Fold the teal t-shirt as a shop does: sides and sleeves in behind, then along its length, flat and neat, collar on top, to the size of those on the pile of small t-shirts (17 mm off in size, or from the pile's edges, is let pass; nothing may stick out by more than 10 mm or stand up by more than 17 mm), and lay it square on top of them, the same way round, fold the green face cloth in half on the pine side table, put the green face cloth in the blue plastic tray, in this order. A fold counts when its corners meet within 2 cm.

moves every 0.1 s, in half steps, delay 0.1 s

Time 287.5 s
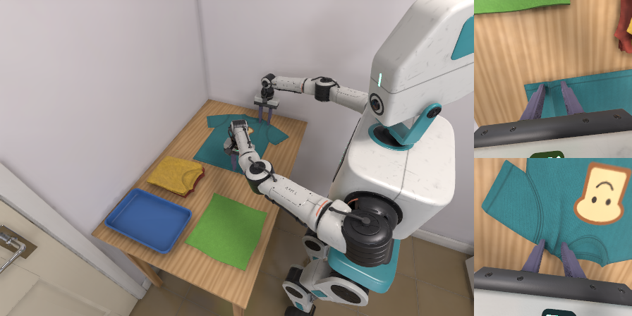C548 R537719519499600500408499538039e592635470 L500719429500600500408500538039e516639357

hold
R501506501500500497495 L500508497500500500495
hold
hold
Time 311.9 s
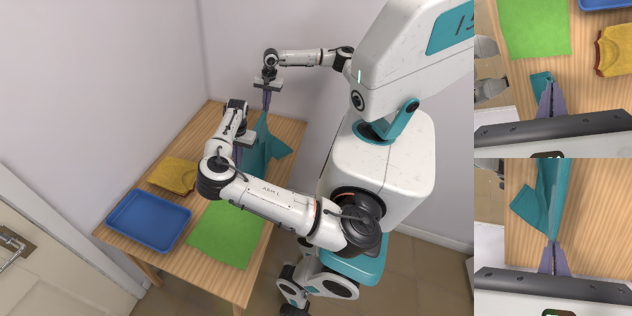C548 R534678495500600500407500537004e608609486 L498678404500600500407500537003e486604330

R543500495500504500500 L533500499500504500500 B514500508
R541500494500504500500 L530498499e504492507 B513500508
R537500495 L527498499500502500500e504492507 B512500508
R533500497499502499500 L523500501500504500500e504492507 B510501507
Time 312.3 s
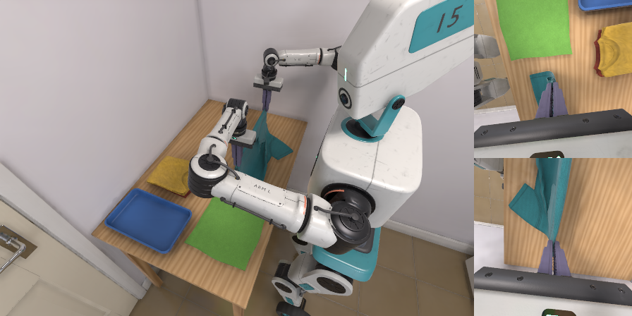C548 R534678496500600500407499537004e609610490 L498678404500600500407500537003e481603332

R528500498499504499500 L520502500e503498506 B508501505
R524500499 L516500502500502500500 B506500503
R518500502500502500500 L510500504500502500500 B504499502
R511498503 L506500506
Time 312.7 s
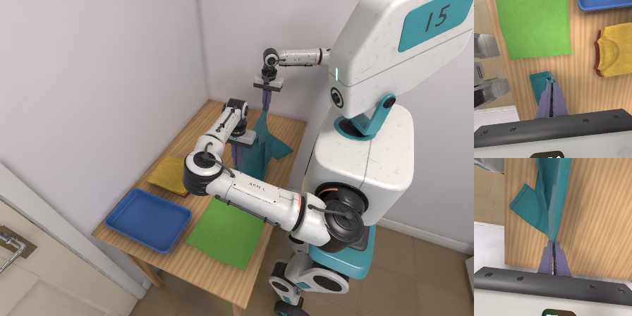C548 R534678496500600500407500537004e609611492 L498678405500600500407500537003e479603333

R506498503 L504500504500502500500
R503500500
R504500502501502499500
hold
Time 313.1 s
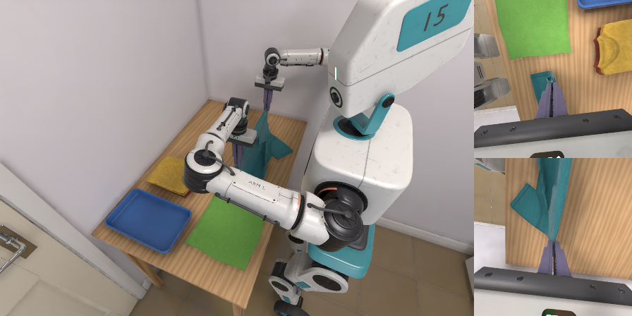C548 R536678496500600500407500538004e611612492 L498678406500600500408500538003e479603334

R500500500500500500500
hold
hold
hold
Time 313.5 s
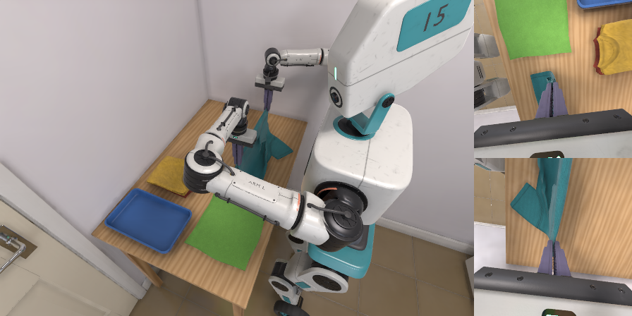C548 R536678497500600500408500538004e611612492 L498678406500600500408500538003e479603334

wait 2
R493508504 L493508504
R484514507 L484516507
R477520508 L480520508
R474524511 L476522509
